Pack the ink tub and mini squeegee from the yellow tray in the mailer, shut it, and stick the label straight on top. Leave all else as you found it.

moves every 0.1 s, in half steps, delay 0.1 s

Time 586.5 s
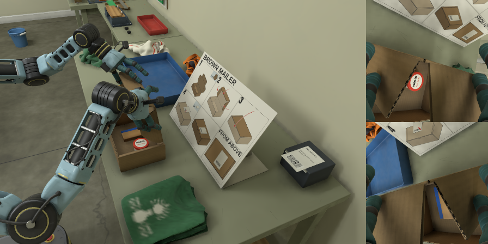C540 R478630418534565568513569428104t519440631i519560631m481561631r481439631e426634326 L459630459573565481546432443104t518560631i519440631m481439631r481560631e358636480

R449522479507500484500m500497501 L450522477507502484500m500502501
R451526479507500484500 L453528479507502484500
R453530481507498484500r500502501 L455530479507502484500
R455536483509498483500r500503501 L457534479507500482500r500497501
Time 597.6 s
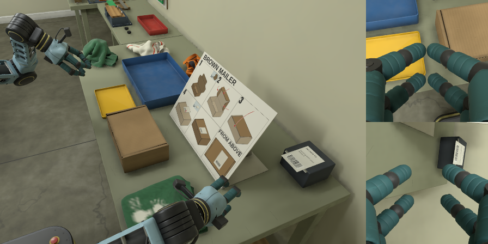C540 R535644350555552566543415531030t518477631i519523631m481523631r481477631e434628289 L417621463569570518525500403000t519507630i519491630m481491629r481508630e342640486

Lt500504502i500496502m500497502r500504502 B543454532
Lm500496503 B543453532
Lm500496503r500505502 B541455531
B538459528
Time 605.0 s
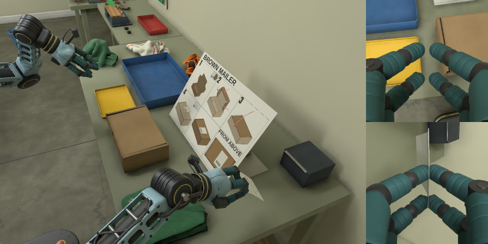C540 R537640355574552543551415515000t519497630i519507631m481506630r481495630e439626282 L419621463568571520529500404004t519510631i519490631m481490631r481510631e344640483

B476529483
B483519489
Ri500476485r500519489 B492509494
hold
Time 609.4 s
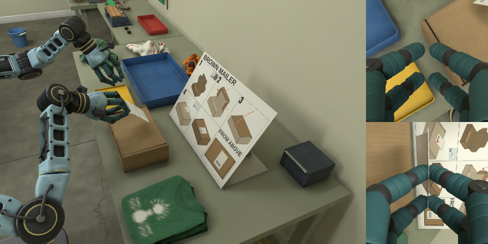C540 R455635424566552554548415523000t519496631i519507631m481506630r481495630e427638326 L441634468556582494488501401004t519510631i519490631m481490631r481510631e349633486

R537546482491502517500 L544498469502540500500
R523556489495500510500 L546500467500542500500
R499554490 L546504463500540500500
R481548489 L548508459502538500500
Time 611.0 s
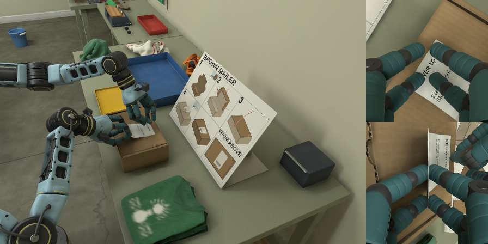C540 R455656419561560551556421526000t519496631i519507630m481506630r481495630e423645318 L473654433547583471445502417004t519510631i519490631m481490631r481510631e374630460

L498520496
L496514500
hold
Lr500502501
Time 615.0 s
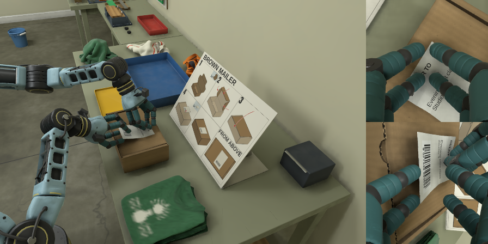C540 R452655418561560551556421526024t518486631i519526631m481526631r481484631e422646317 L473657431548583471445502416004t519510631i519490631m481490631r481510631e374631459

R494500496
R492500497
R492500499i500501500
R492500499
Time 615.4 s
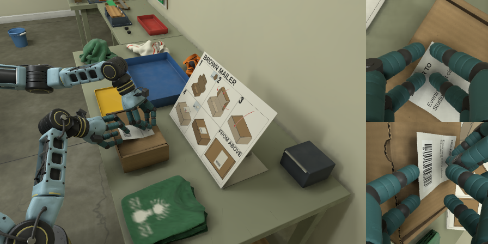C540 R450655417561560551556421526025t518485631i519526631m481527631r481484631e423645317 L473657431548583471445502416004t519510631i519490631m481491631r481510631e374631459

R492500497 Lm500498500
R492500497
R492498497
R490498497
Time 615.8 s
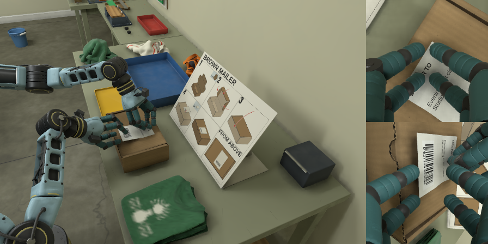C540 R449655416561560551556421526026t518485631i519527631m481527631r481484631e423646316 L473657431548583471445502416004t519510631i519490631m481490631r481510631e374631459

R488498495
R484496493 Lm500499501
R481496491 Lr500505502
hold
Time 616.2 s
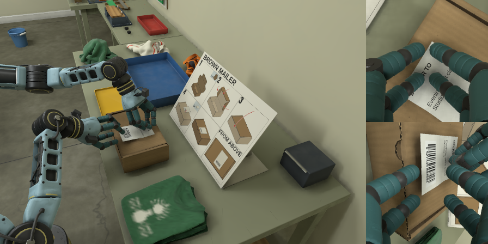C540 R447655415561560551556421526026t518485631i519527631m481527631r481484631e422646316 L473657431548583471445502416004t519510631i519490631m481490631r481510631e374631459

hold
hold
hold
R514486467 L500502500
R530470434 L498492500500498500500e502490506
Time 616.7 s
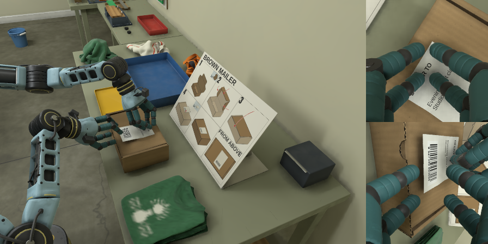C540 R445655415561560551556421526026t518485631i519527631m481527631r481484631e422646315 L473657431548583471445502416004t519510631i519490631m481490631r481510631e374631459

R540460409 L485484491500492500500m500499501
R542456401 L471480480500484500500r500503502
R540454399 L458488475500480500500m500501499r500498499
R540454401e478440399 L458504477500478498500m500501499r500496498
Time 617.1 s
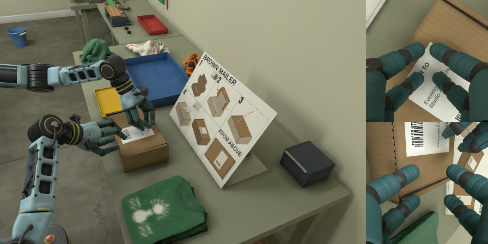C540 R452649402561561551556421526026t518485631i519527631m481527631r481484631e421641302 L472655430549583473449502414004t519510631i519490631m481489632r481514633e373631461

R542454403e470434400 L471518484500482500500
R542458409e466430412 L483526491498486500500
R528470436e472452440 L494522496498492500500
R514484467 L496512500500496500500r500499500
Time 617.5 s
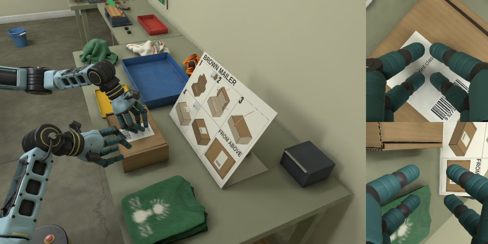C540 R459642385561560551556421526026t518485631i519527631m481527631r481484631e417630284 L466657427552583479459502409004t519510631i519490631m481490631r481511631e369636463

hold
hold
hold
L498510502
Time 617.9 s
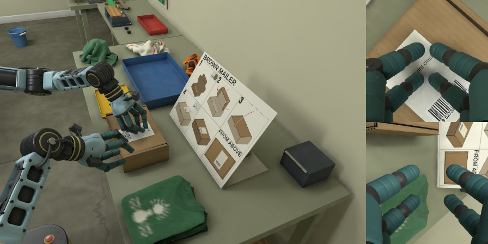C540 R461640381561560551556421526026t518485631i519527631m481527631r481484631e415627280 L466657427553583480461503408004t519510631i519490631m481489631r481509631e369637463

L496500502500498502500m500501501r500501501
L492488500500494502500
L480482493498490500500
L465480486498486498500
L453492481498484498500
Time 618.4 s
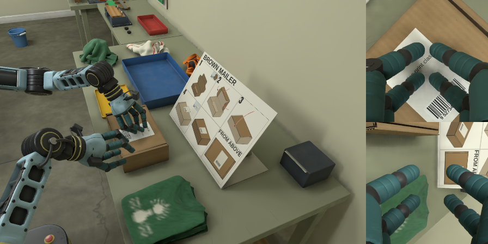C540 R462640381561561551556421526026t518485631i519527631m481527631r481484631e415627280 L465656426553583481463502407004t519510631i519490631m481490632r481510631e369637463

L453506481500484500500m500500499
L465518486500488500500
L482524493500492502500
L492520500
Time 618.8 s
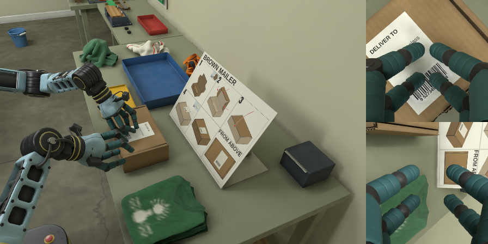C540 R461640381561560551556421526026t518485631i519527631m481527631r481484631e415627280 L458656423555582486472502404004t519510631i519490631m481490631r481510632e366641465

L496512500
hold
Lr500501500
hold
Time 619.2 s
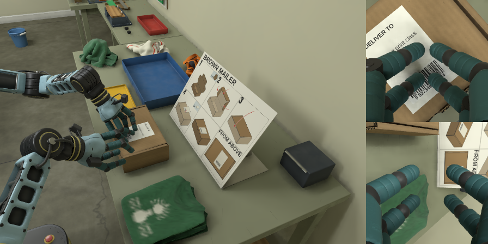C540 R461640381561560551556421526026t518485631i519527631m481527631r481484631e415627280 L458657423555583487474502404004t519510631i519490631m481490631r481509631e366641464

Lm500500501
hold
Lr500501501
hold
Lr500501501
hold
Lm500499501r500502501
hold
R496498502
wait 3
Rt500490500i500498500m500498500r500490500 L496484504t500506500i500494500m500492501r500509501
Rt500486500i500502500m500502500r500487500 L491460509500498500500t500518500i500482500m500477501r500524501
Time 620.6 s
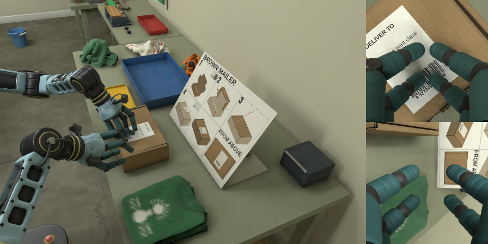C540 R461640381561560551556421526026t518485631i519527631m481527631r481484631e415627281 L458657423555583487474502404004t519510631i519490631m481491631r481510631e366641464

L477442523498494496500t500518500i500482500m500474500r500525500
L458440541500490494500m500485499r500514499
R496498500 L440448560500486494500m500496499r500503499e463496552
L426454573500484494500
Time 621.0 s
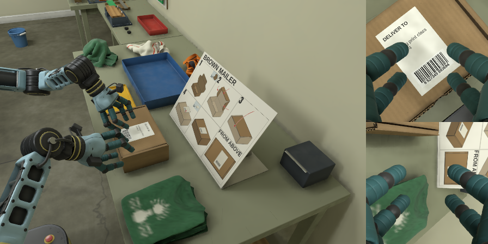C540 R461640381561560551556421526041t518471631i519528631m481528631r481472631e415627280 L453649427557582489478502403039t519528631i519473631m481469631r481531631e365640467

Rr500499500 L421458581498484494500
L419460583498482494500
L419460583500482494500
L419462583500482494500
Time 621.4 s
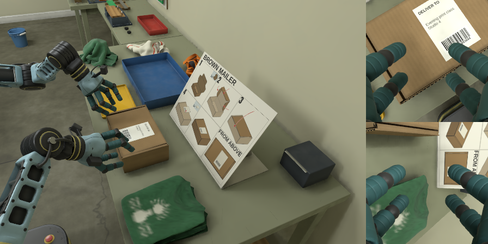C540 R461640381561560551556421526041t518471631i519529631m481529631r481471631e415627280 L440641441561579494488502401041t519529631i519471631m481470631r481529631e355641478

L419462583500482494500
L423464579500482494500
L445474556
L470486528
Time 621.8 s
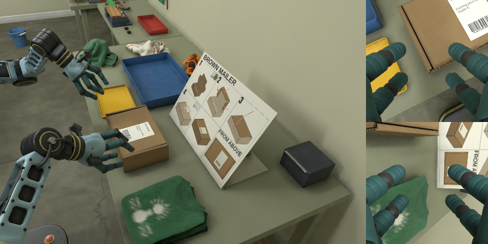C540 R461640381561560551556421526041t518471631i519529631m481529631r481471631e415627280 L427635455565576500498502400041t519529631i519471631m481470631r481529631e342641486

hold
hold
hold
hold
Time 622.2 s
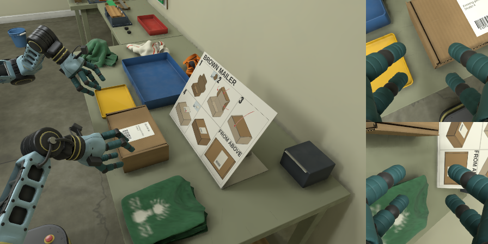C540 R461640381561561551556421526041t518471631i519529631m481529631r481471631e415627281 L425634457565576501500502400041t519529631i519471631m481470631r481529631e339640488

hold
hold
R496498498
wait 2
R498500498
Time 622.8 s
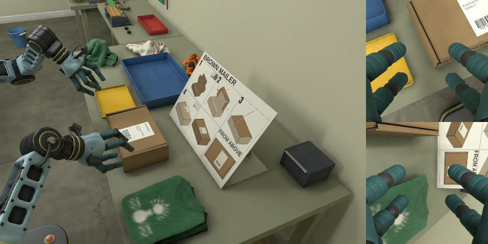C540 R461640381561561551556421526041t518471631i519529631m481529631r481471631e415627280 L425634457565576501500502400041t519529631i519471631m481470631r481529631e339640488

hold
hold
hold
hold
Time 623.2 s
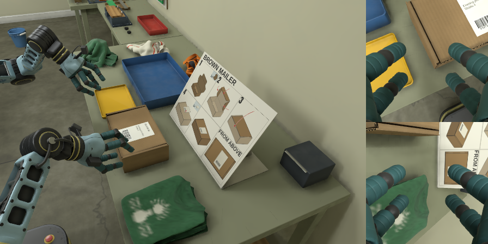C540 R461640381561561551556421526041t518471631i519529631m481529631r481471631e415627280 L425634457565576501500502400041t519529631i519471631m481470631r481529631e339640488

hold
R498498500
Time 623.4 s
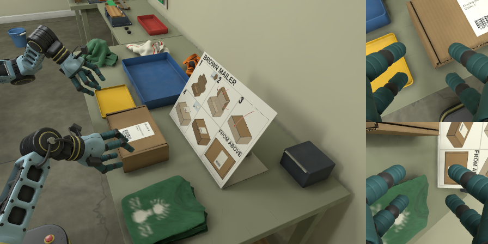C540 R461640381561561551556421526041t518471631i519529631m481529631r481471631e415627280 L425634457565576501500502400041t519529631i519471631m481470631r481529631e339640488

done
